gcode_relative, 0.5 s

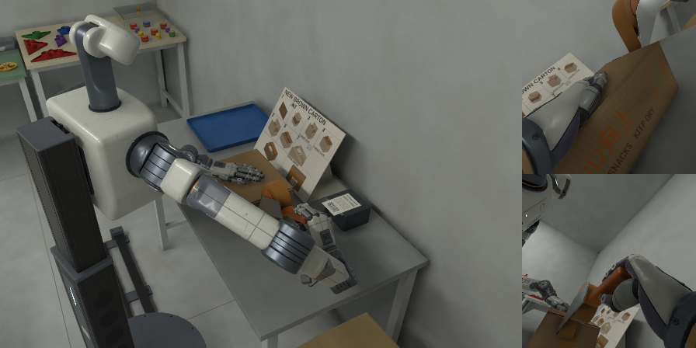R 403 -355 222, 21 97 -14, 11 11 99, 17, tips 15 26 124, 23 58 124, 9 59 125, -10 43 56, -22 42 51. L 474 -4 67, 27 -37 -89, -59 67 -45, 27, tips 50 -106 74, 27 -143 97, 4 -153 102, -18 -145 98, -40 -123 85. Base. Camera -411 -1052 1154, 56 58 -59, 73 -69 0

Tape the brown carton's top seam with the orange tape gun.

T1 G91 G1 X0.1 Y0.7 Z0.2 A0.2 B-0.1 C0.0 S2.6
T1 M100 (index) 0.8 1.2 0.6
T1 M100 (middle) -0.5 1.1 1.6
T2 G91 G1 X0.0 Y0.0 Z0.0 A0.0 B0.0 C0.0 S29.2
T2 M100 (thumb) 3.5 0.8 0.9
T2 M100 (index) 0.8 -3.3 -5.0
T2 M100 (middle) -0.3 -1.8 -1.0
T2 M100 (ring) -0.2 -0.6 -1.3
T2 M100 (little) 1.0 -0.1 -0.3
M100 (base) -0.1 -0.3 0.0
